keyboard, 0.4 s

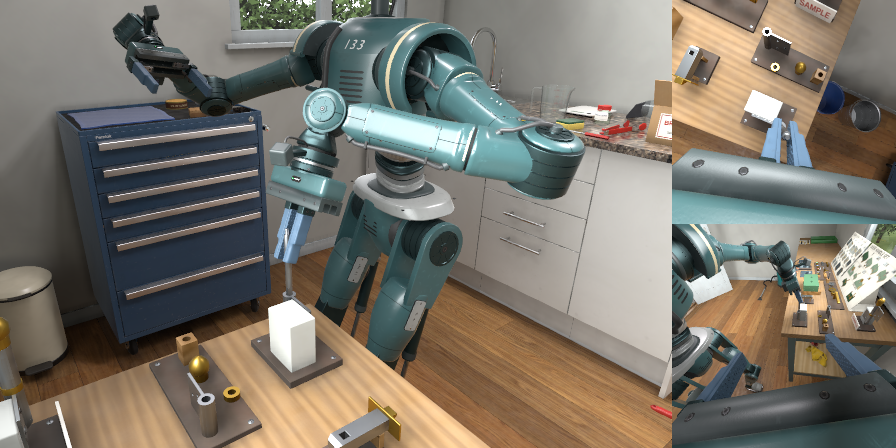R -303 133 1008, 62 47 -63, -64 -16 -75, 110. L -70 319 656, -28 91 -30, -72 0 69, 9. Base. Camera 479, 0 38 92, 100 0 0

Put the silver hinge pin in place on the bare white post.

L> f35 x9
